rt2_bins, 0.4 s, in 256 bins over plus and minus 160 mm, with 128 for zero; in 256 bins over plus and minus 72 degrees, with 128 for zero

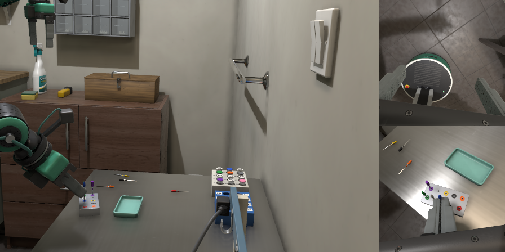R 370 -678 43, 68 0 -74, 1 -100 0, 1. L 574 -71 306, 0 0 -100, 0 -100 0, 110. Camera -43 -1442 392, 67 71 -23, 73 -68 4

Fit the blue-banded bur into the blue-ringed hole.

0 128 128 127 128 128 128 255 128 128 128 128 128 128 0
